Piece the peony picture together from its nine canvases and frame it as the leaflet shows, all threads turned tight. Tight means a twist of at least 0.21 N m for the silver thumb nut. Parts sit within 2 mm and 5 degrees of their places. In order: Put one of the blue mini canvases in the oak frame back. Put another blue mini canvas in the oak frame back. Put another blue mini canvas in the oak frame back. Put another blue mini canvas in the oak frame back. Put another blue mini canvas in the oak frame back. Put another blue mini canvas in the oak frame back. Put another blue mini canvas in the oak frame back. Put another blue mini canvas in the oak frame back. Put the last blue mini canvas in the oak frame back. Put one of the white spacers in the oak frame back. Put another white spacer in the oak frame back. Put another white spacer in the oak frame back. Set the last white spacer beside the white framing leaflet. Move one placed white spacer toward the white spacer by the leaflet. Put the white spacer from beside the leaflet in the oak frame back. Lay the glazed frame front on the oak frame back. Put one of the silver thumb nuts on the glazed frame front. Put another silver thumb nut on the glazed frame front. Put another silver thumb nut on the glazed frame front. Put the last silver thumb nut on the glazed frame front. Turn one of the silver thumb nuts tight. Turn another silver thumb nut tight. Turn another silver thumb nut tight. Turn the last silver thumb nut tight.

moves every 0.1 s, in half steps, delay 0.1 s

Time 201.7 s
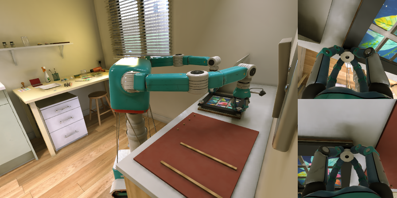C523 R617605437500600500401500484024t500480622i518500621m500518621r481500622e549553413 L607604514500600499552499414023t500519623i519500623m500482623r482500623e555552564

R496494501500598500500 L496496501502596500500t500487494i483500492m500516492r516500492
R498494500500614500500 L496496501500614500500
R498492500500616500500e500494502 L496496501500618502500
R498492500500616500500 L496496501500616500500
R498492500500616500500 L496496501500616500500
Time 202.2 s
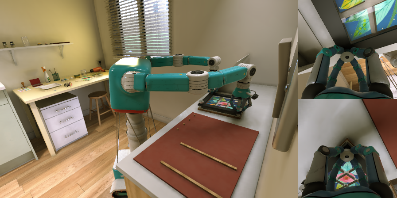C523 R617605437500600500427500568024t500480622i519500622m500518622r481500622e549553413 L607604514500600500465500406023t500518623i519500623m500482623r483500622e555552564

R498494500500616500500i492500497m500492496r509500496 L496496501500618500500
R498494500500616500500t500507497i491500496m500490495r510500495 L496496499502618500500
R496492501498616500500t500508496i489500495m500489494r512500494e499494502 L496496499500616500500
R498492499498616500500t500506497i492500496m500492496r509500496e499492502 L496496499500616502500t500491496i487500494m500513494r512500495
R498492499500616500500t500502499i497500499m500497499r503500499e500496502 L496496499500616500500t500497498i496500498m500504498r504500498
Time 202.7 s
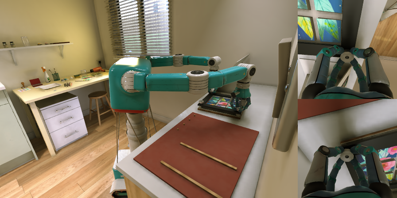C523 R617605438500600499528501596023t500481622i518500621m500517621r481500622e549553413 L607605514499600500401499489022t500518623i519500623m500482623r483500622e554552564

R498494499500608500500t500499500i501500500m500501500r499500500e500498502 L496496499500608500500t500501500i501500500m500499500r499500500
R498492500500568500500t500498500i502500500m500502500r498500500 L496496501500568500500t500502500i502500500m500498500r498500500
R498492500500516500500t500497500i503500500m500503500r497500500 L496496499500516500500t500503500i503500500m500497500r497500500
R498496500500454500500 L496496499500456500500t500505500i504500500m500497500r496500500
R498498500500406500500t500498500i502500500m500502500r498500500 L498496500500408500500t500506500i505500500m500495500r495500500
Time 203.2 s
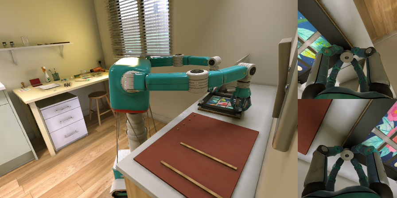C523 R617604438499600499578501563028t500478622i520500622m500520622r479500622e549552414 L607604514499600500412499548028t500520623i521500623m500479623r480500623e554552563

R496500501500388500500t500498501i503500501m500503501r497500501 L498496500500388500500r495500500
R496498501500386498500t500498501i503500501m500503501 L498498500500384500500r497500500
R498496499500384498500i503500501m500503501r497500501 L500498500500384500500m500499500e499508502
R500496498500384500500t500499500m500503501e498496499 L500496500500384498500
R498496500500384500500t500499500 L498496500500384500500
